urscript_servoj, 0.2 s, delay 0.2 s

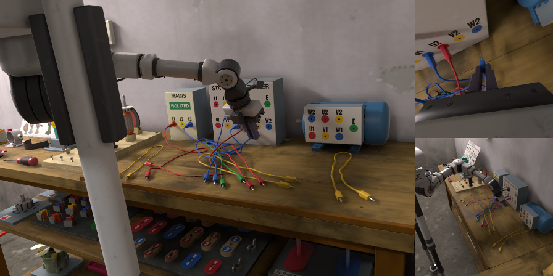R joints -23 96 99 108 111 67 117, 736 -291 60, 39 -21 -90, -48 -88 -1, 10. Torso joints 573. Base. Camera -287 -426 343, 93 26 -26, 24 -97 -11
servoj([-0.3929, 1.6746, 1.7303, 1.8923, 1.9356, 1.1619, 2.0352])
rq_move(233)
set_torso([0.573])
set_base([0.000, 0.000, 0.0000])

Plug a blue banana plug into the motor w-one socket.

servoj([-0.3903, 1.6780, 1.7271, 1.8918, 1.9326, 1.1696, 2.0244])
rq_move(255)
set_base([0.000, 0.000, -0.0001])
